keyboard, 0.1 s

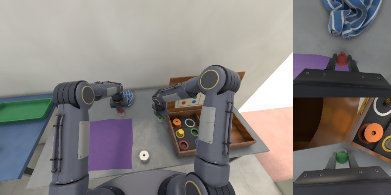R 97 693 459, 11 99 9, 61 0 -79, 33. L -179 692 506, 0 100 0, 99 0 14, 33. Base. Head -8 47. Camera 1545, 0 73 68, 100 0 0

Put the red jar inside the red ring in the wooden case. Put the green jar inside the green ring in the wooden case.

R> r21 s1 x6 L> d4 r21 s3 x6
